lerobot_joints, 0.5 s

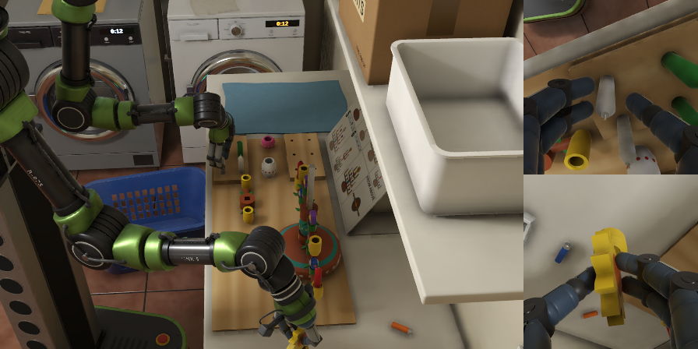R joints 7 19 89 -12 -68 -148, 653 -297 172, 9 13 -99, -82 58 0, 11, tips 0 -15 146, 12 12 146, -12 14 146. L joints 9 -19 115 -37 -81 -111, 349 330 72, -1 0 -100, 22 97 0, 26, tips 0 21 145, 12 -21 146, -12 -22 146. Torso joints 785. Base. Camera 707 -1022 1233, -13 74 -66, 99 17 0
{"right_j1.pos": 7.4, "right_j2.pos": 19.1, "right_j3.pos": 88.6, "right_j4.pos": -12.0, "right_j5.pos": -68.3, "right_j6.pos": -148.4, "right_grip.pos": 9, "right_thumb_x.pos": 0.0, "right_thumb_y.pos": -15.1, "right_thumb_z.pos": 145.5, "right_index_x.pos": 11.5, "right_index_y.pos": 11.6, "right_index_z.pos": 146.4, "right_middle_x.pos": -11.5, "right_middle_y.pos": 14.4, "right_middle_z.pos": 145.9, "left_j1.pos": 9.0, "left_j2.pos": -19.3, "left_j3.pos": 114.9, "left_j4.pos": -37.4, "left_j5.pos": -80.7, "left_j6.pos": -110.8, "left_grip.pos": 20, "left_thumb_x.pos": 0.0, "left_thumb_y.pos": 21.1, "left_thumb_z.pos": 145.1, "left_index_x.pos": 11.5, "left_index_y.pos": -21.4, "left_index_z.pos": 146.3, "left_middle_x.pos": -11.5, "left_middle_y.pos": -21.7, "left_middle_z.pos": 146.3, "t1.pos": 785.0, "forward.pos": 0.0, "left.pos": 0.0, "turn_left.pos": 0.0}

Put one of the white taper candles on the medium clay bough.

{"right_j1.pos": 7.4, "right_j2.pos": 19.1, "right_j3.pos": 88.7, "right_j4.pos": -12.0, "right_j5.pos": -68.3, "right_j6.pos": -148.5, "right_grip.pos": 0, "right_thumb_x.pos": 0.0, "right_thumb_y.pos": 4.1, "right_thumb_z.pos": 137.4, "right_index_x.pos": 11.5, "right_index_y.pos": -3.4, "right_index_z.pos": 140.2, "right_middle_x.pos": -11.5, "right_middle_y.pos": -6.5, "right_middle_z.pos": 136.0, "left_j1.pos": 8.7, "left_j2.pos": -19.3, "left_j3.pos": 114.1, "left_j4.pos": -37.8, "left_j5.pos": -80.2, "left_j6.pos": -110.1, "left_grip.pos": 20, "left_thumb_x.pos": 0.0, "left_thumb_y.pos": 21.8, "left_thumb_z.pos": 145.0, "left_index_x.pos": 11.5, "left_index_y.pos": -21.1, "left_index_z.pos": 147.0, "left_middle_x.pos": -11.5, "left_middle_y.pos": -20.9, "left_middle_z.pos": 146.6, "t1.pos": 785.0, "forward.pos": 0.0, "left.pos": 0.0, "turn_left.pos": 0.0}
